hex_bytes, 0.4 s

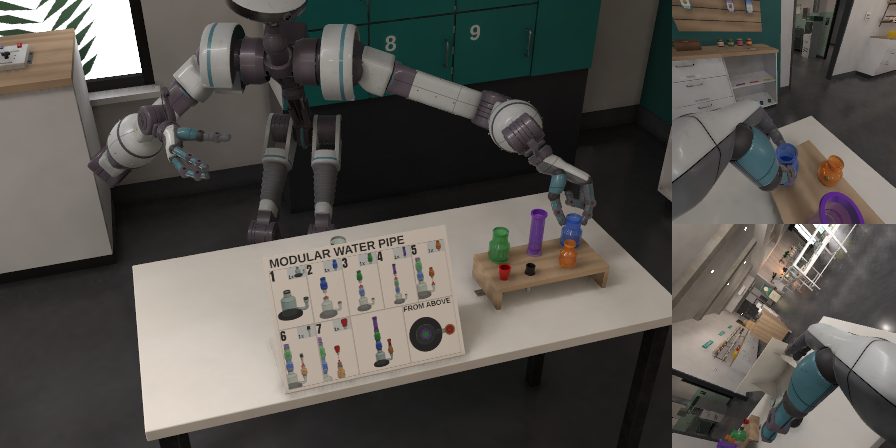R -347 909 1759, 95 11 -28, -29 13 -95, 119, tips 21 -14 152, 30 130 154, 6 130 155. L 565 1071 1651, 0 84 -53, -100 0 -1, 17, tips 21 -32 153, 23 -84 154, 9 -54 83. Base. Camera 1979, -2 54 84, 100 4 0

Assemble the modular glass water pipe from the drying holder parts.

8008008008008008000008008008008008008008008008008D27FF6B5800800800FB48008008008008008008007F97E1800800800
